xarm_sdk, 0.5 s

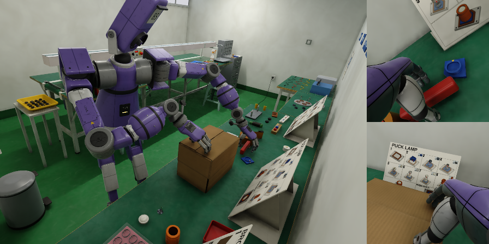R 388 214 1012, -5 43 -90, 96 26 7, 73, tips 17 4 124, 21 91 126, 4 92 125, -11 92 121. L 354 631 834, 0 0 -100, -94 -35 0, 62, tips 15 -9 125, 21 -85 126, 4 -85 126, -13 -86 122. Base. Camera 956 -329 1522, -70 54 -46, 57 82 8
right.set_servo_cartesian([387.9, 214.0, 1012.1, 175.7, -25.0, 106.8])
right.set_gripper_position(644)
right.move_thumb(16.6, 3.6, 124.3)
right.move_index(21.0, 90.8, 125.7)
right.move_middle(4.2, 91.7, 125.2)
right.move_ring(-11.2, 92.4, 121.2)
left.set_servo_cartesian([353.6, 631.2, 834.0, -179.9, 0.2, -69.3])
left.set_gripper_position(547)
left.move_thumb(15.0, -8.5, 124.7)
left.move_index(20.9, -85.4, 125.5)
left.move_middle(3.8, -85.3, 125.6)
left.move_ring(-12.8, -85.7, 121.7)
base.move(0.0, 0.0, 0.0)

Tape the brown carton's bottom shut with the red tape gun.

right.set_servo_cartesian([387.5, 213.6, 1004.9, 176.6, -25.1, 106.4])
right.set_gripper_position(655)
right.move_thumb(15.4, 3.1, 124.1)
right.move_index(21.0, 91.0, 125.7)
right.move_middle(4.2, 91.5, 125.2)
right.move_ring(-12.0, 92.0, 121.3)
left.set_servo_cartesian([354.1, 631.8, 833.1, -179.9, 0.1, -69.3])
left.set_gripper_position(467)
left.move_thumb(15.0, -12.5, 124.7)
left.move_index(20.9, -80.4, 125.5)
left.move_middle(3.8, -80.3, 125.6)
left.move_ring(-12.7, -80.7, 121.7)
base.move(0.0, 0.1, 0.0)
